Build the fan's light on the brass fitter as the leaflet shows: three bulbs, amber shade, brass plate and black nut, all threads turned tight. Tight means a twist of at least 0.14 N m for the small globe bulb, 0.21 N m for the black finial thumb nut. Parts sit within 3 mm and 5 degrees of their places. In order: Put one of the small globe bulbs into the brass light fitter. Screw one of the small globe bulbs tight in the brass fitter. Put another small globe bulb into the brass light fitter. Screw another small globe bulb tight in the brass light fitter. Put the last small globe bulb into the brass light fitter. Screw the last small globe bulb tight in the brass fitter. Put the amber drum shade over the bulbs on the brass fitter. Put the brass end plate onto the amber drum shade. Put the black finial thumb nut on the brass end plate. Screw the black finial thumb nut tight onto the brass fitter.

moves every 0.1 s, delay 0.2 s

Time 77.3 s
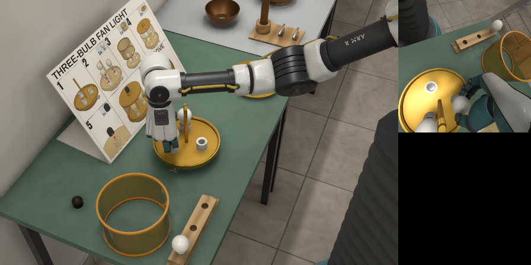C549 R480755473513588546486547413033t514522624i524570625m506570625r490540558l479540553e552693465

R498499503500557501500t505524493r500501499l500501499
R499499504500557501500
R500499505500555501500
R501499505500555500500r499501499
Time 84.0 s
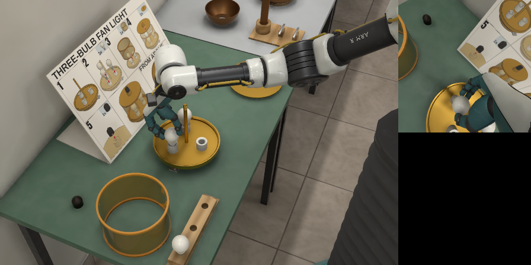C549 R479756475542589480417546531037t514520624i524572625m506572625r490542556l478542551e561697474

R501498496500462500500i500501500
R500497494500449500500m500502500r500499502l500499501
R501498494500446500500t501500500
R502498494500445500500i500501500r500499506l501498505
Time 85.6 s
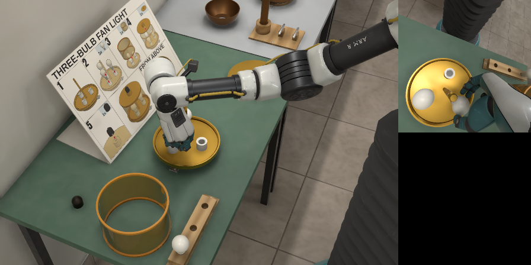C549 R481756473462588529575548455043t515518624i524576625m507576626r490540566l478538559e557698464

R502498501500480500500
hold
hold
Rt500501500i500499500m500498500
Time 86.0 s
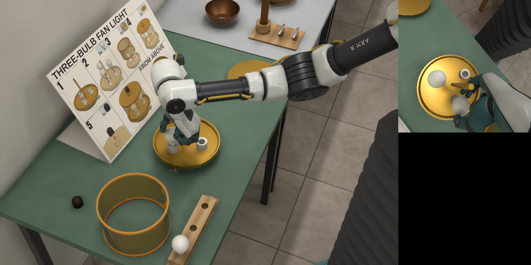C549 R481756474454588512587547486043t515518624i524576625m507576626r490540566l479539560e559699466

Rt500505500i500495500m500494500
hold
Rt500499500i500495500m500494500
Rt500499500i500495500m500494500
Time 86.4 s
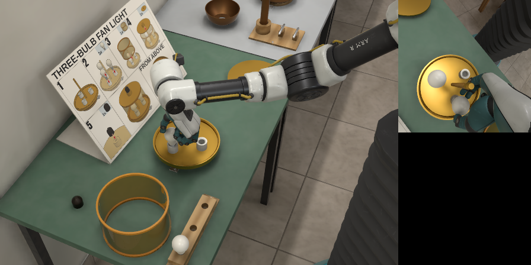C549 R481756474454588513587547486037t515520624i524572625m507571626r490540566l479539560e559699466

Rt500506499i500497499m500497499
R500498499500503500500t501520496i499494498m499494497r500500497l500500498
R499498498500522500500t503530492i498489497m499489495
R499498496500544500500t503531491i498487497m499487495r500500497l500500497
R498498495500554500500i498485496m500485495r500500497
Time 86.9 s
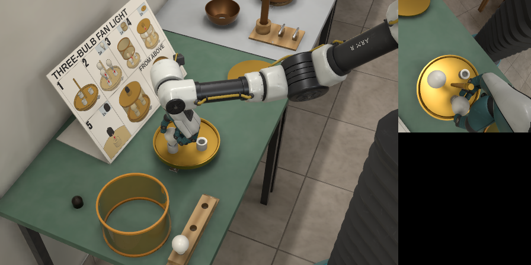C549 R481756474455588515586547481033t514521624i524570625m506569625r490540565l479539559e558698465

R498498495500556500500r500500497l501501498
R497498496500557501500r500500497l501501498
R497498498500557501500t504530490r500500497l500501498
R497498499500556501500
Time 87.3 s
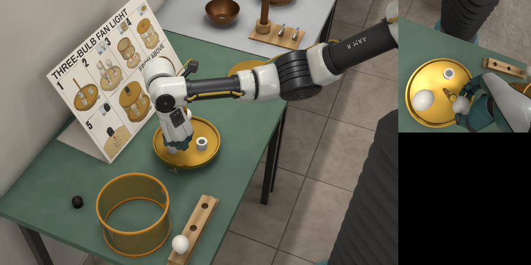C549 R480756473479588543548547426032t514522624i524569625m506569625r490540561l479540556e553695463

R497498500500556501500t505530490r500501497l500500498
R497499501500556501500
R498499502500556500500l500501498
R498498503500556500500
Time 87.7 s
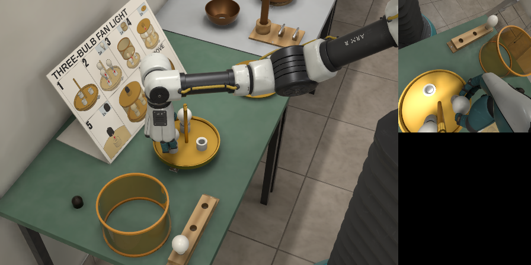C549 R480756473516588545479547414032t514522624i524569625m506569625r490541558l479541553e552693465

R499498504500554501500m499485494r499501499l500501498
R500498504500549501500
R501498504500544501500t510529491r500501499
R501498504501541500500
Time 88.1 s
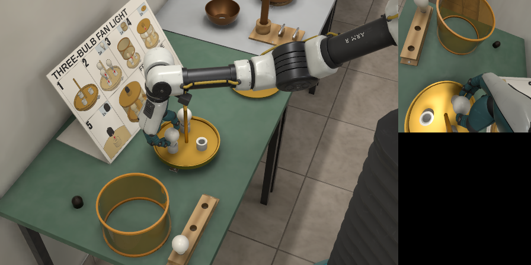C549 R479756473543588519424547455031t510523624i524569625m506570626r490542557l478542551e555694470

R502499504501541500500t514529491m500483493r500501499
R503499502500541500500
R505499501500538500500t518528491i496485496m500486495
R505500498500524499500
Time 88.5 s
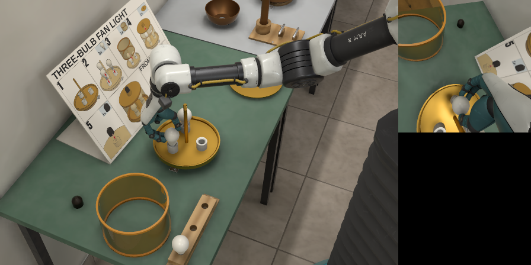C549 R479756475545589492411546506028t506525623i525569625m506568624r490543556l478542551e559696474

R504500495500509499500t520526492
Rt520525492i497483495m500489496
R502501492
Rt514519494i498487496m500493497
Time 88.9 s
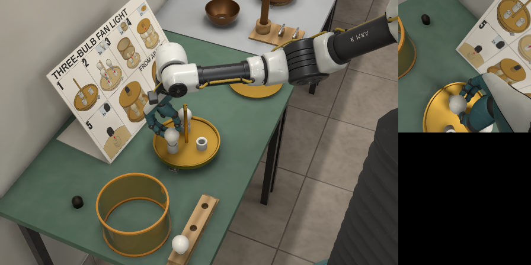C549 R479755477541589480416545531024t508528623i523569625m506565624r490543556l478542551e561697475

Rt505506499i499496499m500498499
Rt500499500i500501500m500501500
Rt500497500i500503500m500504500
R502499493t502495500i500505500m500505500
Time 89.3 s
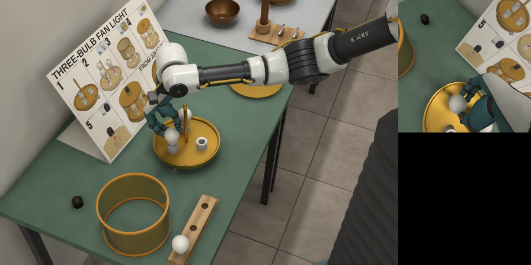C549 R479755476541589480416545531026t506527622i523570625m505566624r490543556l478542551e561697475

R502488494t507483501i500515500m500517500r500499504l500498504
R502476496t509482501i500516500m501518500l500499503
R501466498500497500500t506489501i500507500m501514500r500498506l501498505
R501463498500494500500t503498501i500499500m501503501
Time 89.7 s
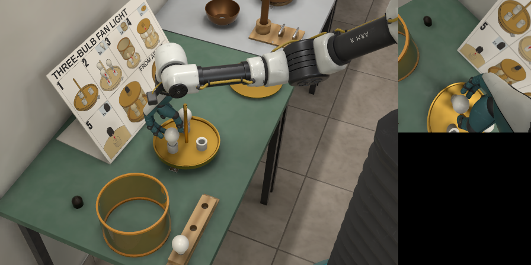C549 R479751474541589480417546531057t512512624i523585625m505582624r490542559l478540553e561696476

R500468494500491501500i500496500m500497501r500500502l500500502
R500479487500487502500r500500502l500500502
R501492475500479503500m500498500r500499503
R502500462500471503500
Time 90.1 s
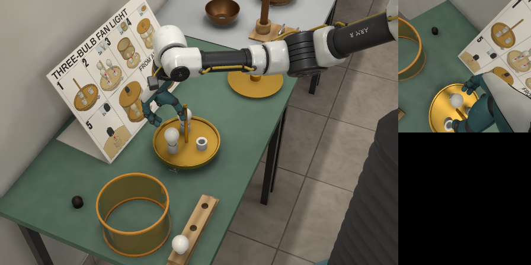C549 R479739472542590485413544520059t514509624i523584625m506584625r490541562l478540557e561694479

R505499451500463502500r500500502l500500502
R507494443500457501500
R508493439500456500500
R509494438500458499500l501500501
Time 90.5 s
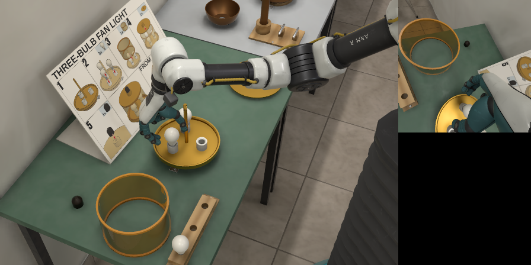C549 R481739454541591507413542474059t514510625i523583625m506584625r490540566l478539559e559699467

R509498439501460498500
R509501439502461499500
R509505441502463499500
R510508442502465499500
